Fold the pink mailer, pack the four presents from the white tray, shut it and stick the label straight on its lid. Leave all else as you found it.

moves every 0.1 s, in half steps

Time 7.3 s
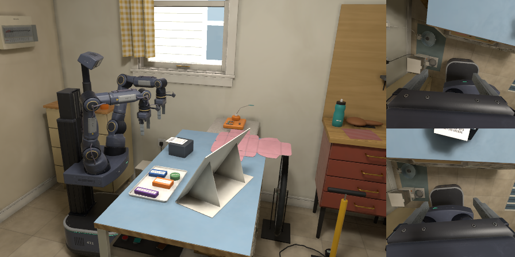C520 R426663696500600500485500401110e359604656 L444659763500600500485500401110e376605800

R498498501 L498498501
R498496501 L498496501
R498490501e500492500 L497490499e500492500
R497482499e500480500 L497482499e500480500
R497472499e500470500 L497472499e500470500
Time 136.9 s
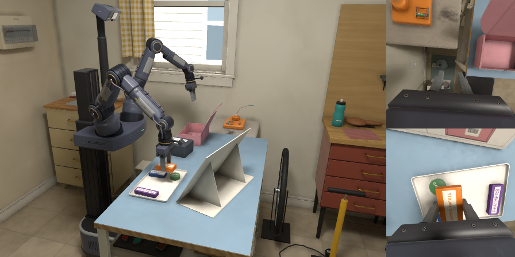C520 R466672592500600500466500406053e411561612 L501639802520598494471500404034e434539770

R528466619
R530478625501498502500
R529488623
R529492627502496499500
R529494627
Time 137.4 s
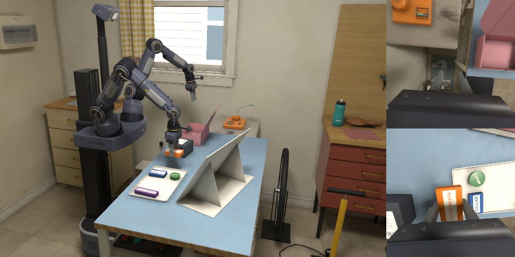C520 R474666623500600500467499405053e416555625 L501640802520598494471500404034e434540770

R529494627
R529496627500498500500
R527496624
R528496626
R530494625502498499500
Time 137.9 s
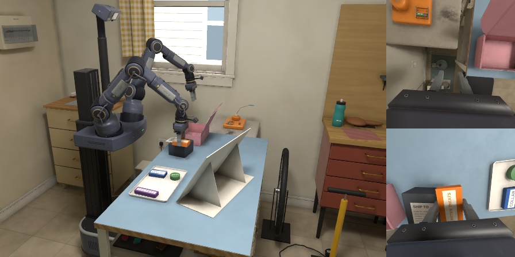C520 R483666659500600499469499405053e425555640 L501640802520598494471500404034e434539770

R530494625
R529494623500498500500
R529496627500498500500
R527496624e535528568
R528494626502498499500
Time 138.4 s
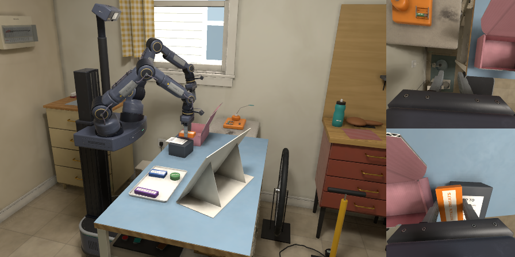C520 R492665692499600499470499405053e435560658 L501640802520598494471500404034e434539770

R529494623
R529496623501496497500
R528496619
R521496600
R515496572
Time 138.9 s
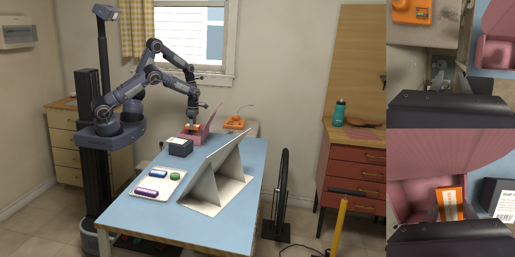C520 R499664719500600500472500404053e441571678 L501640802520598494471500404034e434539770

R508496536
hold
R499498498
hold
R497504499
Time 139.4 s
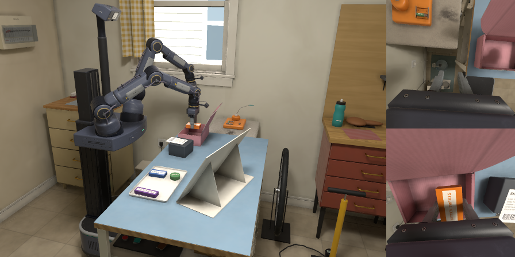C520 R500664724500600500472500404053e442573682 L501640802520598494471500404034e434539770

R496536502500498500500
R496572502
R497590499
R499588498
R497572499
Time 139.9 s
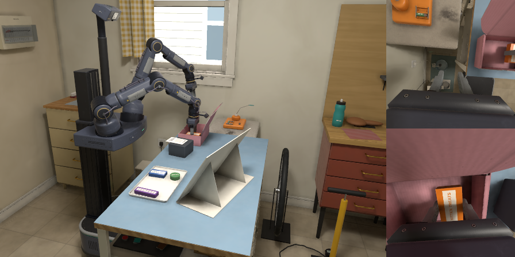C520 R500683724500600500473500404053e446582684 L501640802520598494471500404034e434539770

R497552499500500500513
R497528499
hold
hold
hold
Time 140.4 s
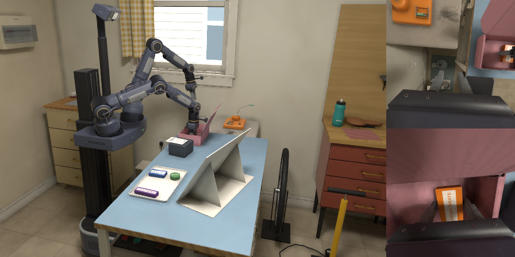C520 R500688724500600500473500404066e447586685 L501640802520598494471500404034e434539770

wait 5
R497498497
hold
hold
hold
R499446498
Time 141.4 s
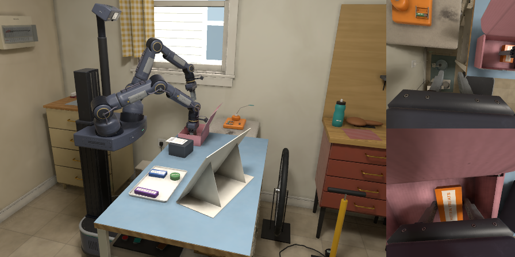C520 R500688724500600500473500404066e447586685 L501640802520598494471500404034e434539770

R498392495
R492364488
R487368475499500498500e466424463
R481376458
R476378443498500496500
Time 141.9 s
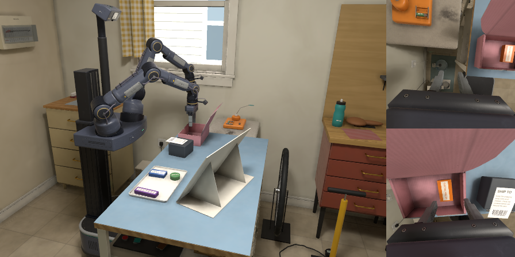C520 R498655718501600500473500404066e439567677 L501640802520598494471500404034e434539770

R471388430498500496500
R466400421498500496500
R463424403498500496500
R457448386498500495500
R453476376497502493500
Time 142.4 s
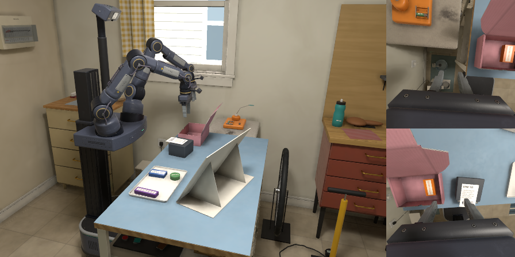C520 R488635694507600498473500404066e423549661 L501640802520598494471500404034e434539770

R449490372499502492497
R449498374499500492500
R450498375497500493500
R450498375497500493500
R449498372497500493500
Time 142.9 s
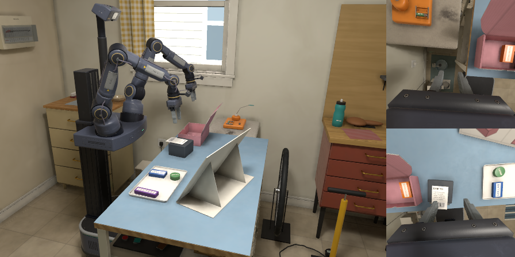C520 R475634662514599496473500404063e403540643 L501640802520598494471500404034e434539770

R450498375497500493500
R450500375497500493500
R451502373497502493500
R451510377497502493500
R454534385498500495500
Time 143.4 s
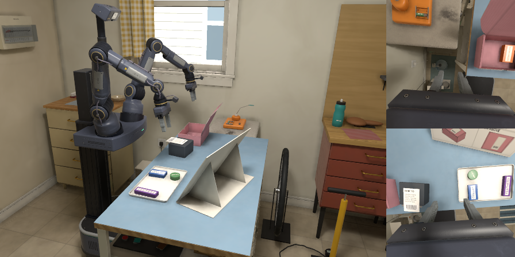C520 R463636630520598494472500404063e385538634 L501640802520598494471500404034e434539770

R458564396498500495500
R467590418
R475608435498502496500
R476618443498500496500
R479612448498500496500
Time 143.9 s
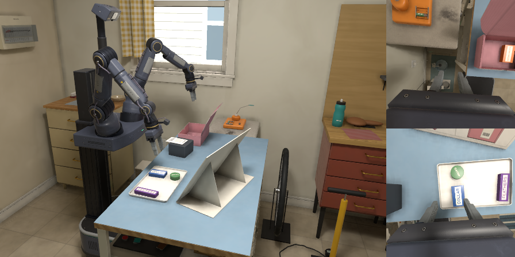C520 R456659613523597493472500404063e392543626 L501640802520598494471500404034e434539770

R481592458498500496500
R486568469
R491536484
hold
hold
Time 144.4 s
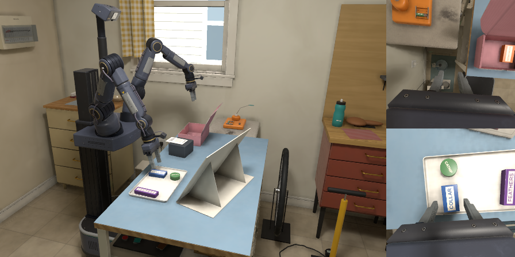C520 R453674606525597493472500404063e401550620 L501640802520598494471500404034e434539770

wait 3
R500500500
hold
hold
R498498501
hold
R498504501
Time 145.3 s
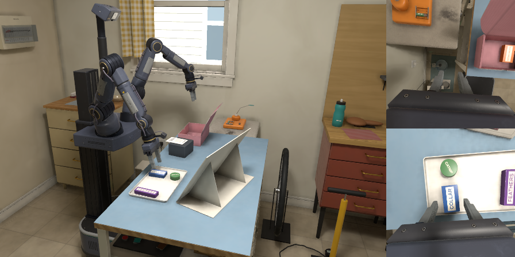C520 R453674606525597493472500404063e401550620 L501640802520598494471500404034e434539770

R502532499
R505560498500498500500
R505564498
R504548498
R502524499
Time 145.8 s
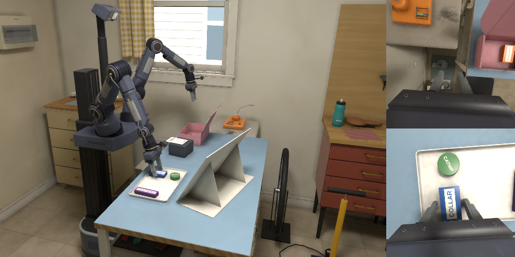C520 R455686605524597493473500404063e411557617 L501640802520598494471500404034e434539770

hold
hold
R498498501499500498473
hold
hold
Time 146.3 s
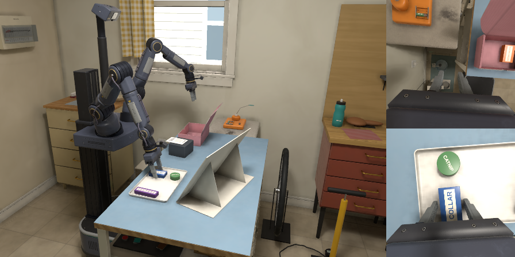C520 R455687605525596493473500404063e412558617 L501640802520598494471500404034e434539770

hold
hold
hold
R497496499
R497478499
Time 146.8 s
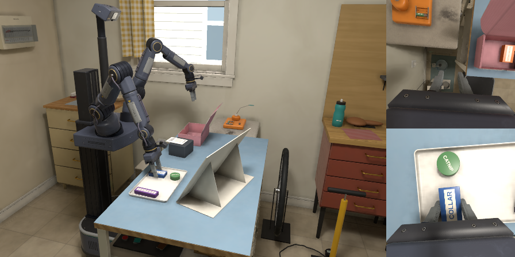C520 R455687605525596493473500404048e412558617 L501640802520598494471500404034e434539770

R498462501
R498466501
hold
R498498501
hold
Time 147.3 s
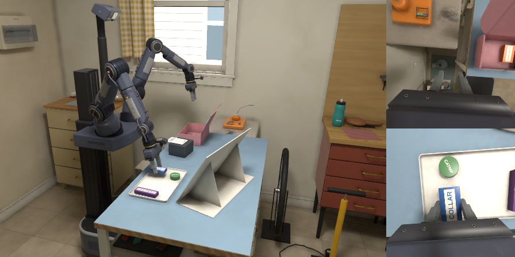C520 R455682605525596493473500404048e407554618 L501640802520598494471500404034e434539770

R500492504
R508456527
R518418555
R528408586e464446562
R534424603e480460562
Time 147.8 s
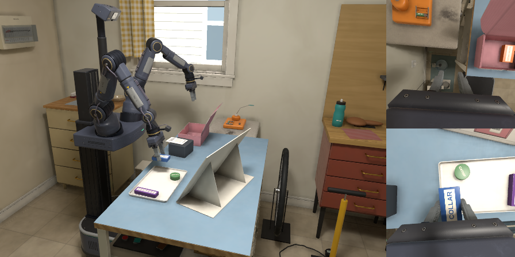C520 R459667618525596492473500404048e402546627 L501640802520598494471500404034e434539770

R538446614e503472565
R543464619e521484565
R543482625e536492569
R543494623e544500572
R543498625e545506576
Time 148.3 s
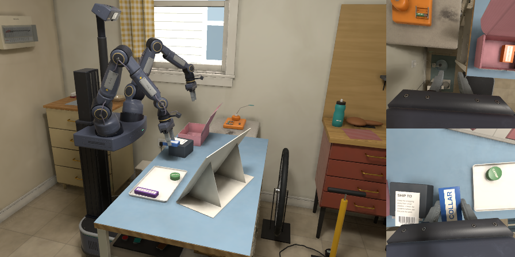C520 R471661649525596492473499404048e408542644 L501640802520598494471500404034e434539770

R543498630e544510579
R542498626e541514576
R542498628e540518579
R543500625e537522578
R543500625e535528577
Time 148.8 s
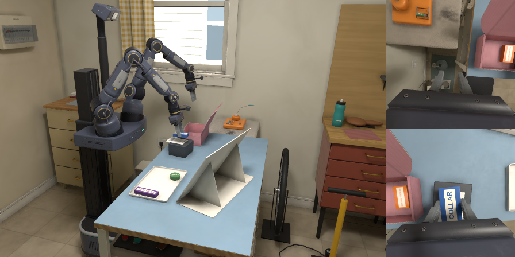C520 R483661682525596492473499404048e418545665 L501640802520598494471500404034e434539770

R542500626e532532576
R541498624e530536572
R542498626e531540574
R543498623502500499500e531546574
R543500625e529554575
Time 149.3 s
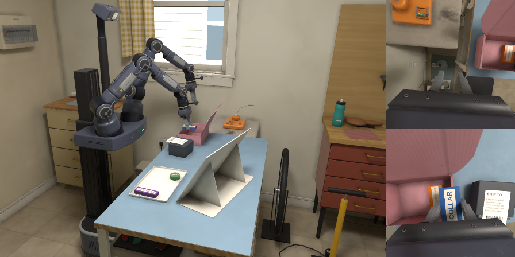C520 R494661711525597492473499404048e426555684 L501640802520598494471500404034e434539770

R543502625
R543508623
R541510620
R534510599
R523506571
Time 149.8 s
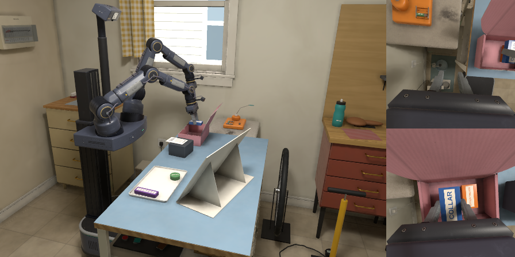C520 R505664743525597492472499404048e433574703 L501640802520598494471500404034e434539770

R512502536
R503498512
hold
hold
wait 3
R498498496
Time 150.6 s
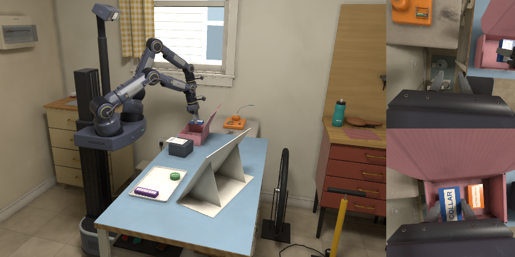C520 R507664746525596493473500404048e434578705 L501640802520598494471500404034e434539770

hold
hold
hold
R499534498
R499570498
R498592496
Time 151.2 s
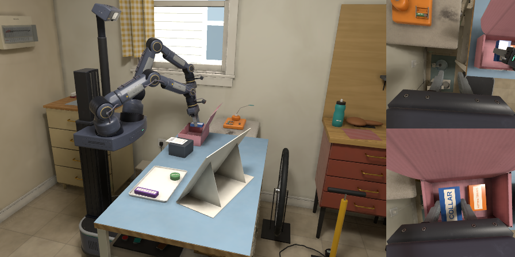C520 R507671746525597492473500404048e436582706 L501640802520598494471500404034e434539770

R497586499
R497572499
R497550499500500500513
R497526497
R497508499
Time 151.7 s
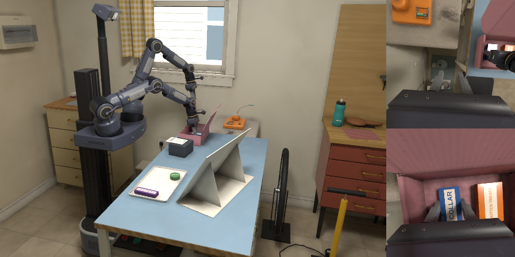C520 R507687746525597492473499404048e438591709 L501640802520598494471500404034e434539770

hold
hold
hold
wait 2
R498444496
R497392488502502499500
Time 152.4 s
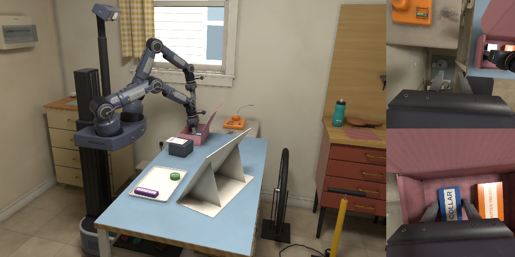C520 R507685746525597492472499404061e438590708 L502640802520598494471500404034e434539770

R491370465503506501500
R482398431502510504500
R479432400502514504500
R474460375504516505500
R472484366505520506500
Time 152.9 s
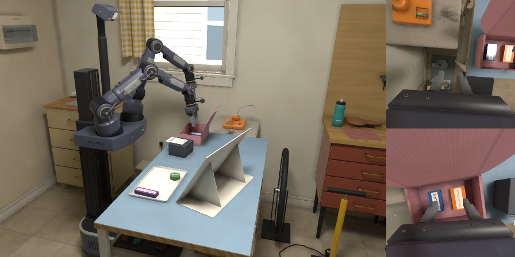C520 R503662727522597493464501407061e432566694 L501640802520598494471500404034e434539770

R472490366505524506500
R471496368503522507500
R471498368502520505505
R471498368502520505500
R470498365502522505500
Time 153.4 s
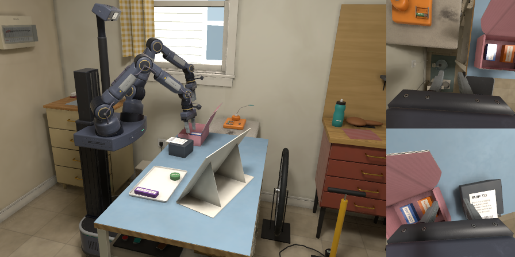C520 R496661693516598493447502415061e429555675 L501640802520598494471500404034e434539770

R470498365505522506500
R470498366505520506500
R473498367504520505500
R471498368502520505500
R470498366503520507500
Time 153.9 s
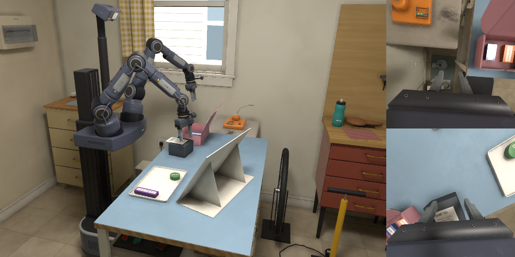C520 R489661662511599494433503426066e424550655 L501640802520598494471500404034e434539770

R471498368505520506500e485502423
R473500367504522505500e484506426
R472504366504524505500
R472514370502522505500
R474526374502518505500
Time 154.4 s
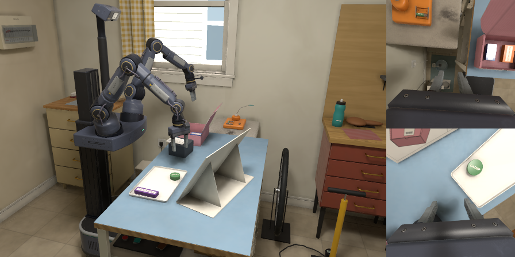C520 R481662625504600497419502441066e420552637 L501640802520598494471500404034e434539770

R473544376502518505500
R475554386504516505500
R480552406503514503500
R485540432501510502500
R492520468
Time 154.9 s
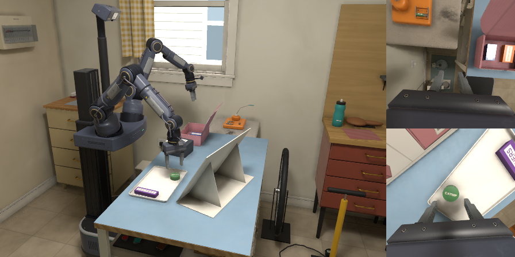C520 R476674599500600500412500452066e423562624 L501640802520598494471500404034e434539771

R495506489
hold
hold
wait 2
R499498503
hold
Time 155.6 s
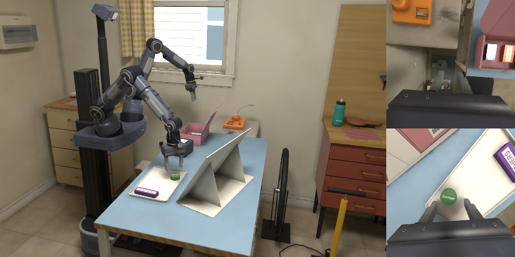C520 R475675598500600500412500453066e423563623 L501640802520598494471500404034e434539770

R499500503
R498500501
hold
hold
R502532504
R507562506
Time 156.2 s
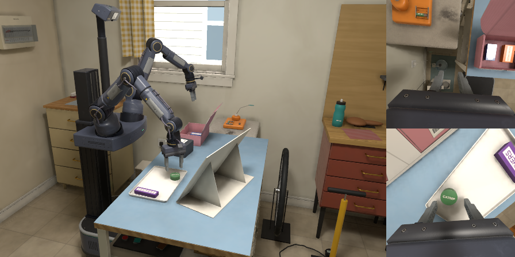C520 R476675598500600500412500453066e424564623 L501640802520598494471500404034e434539770

R504570505
R500548500
R497524499
R498506501
hold
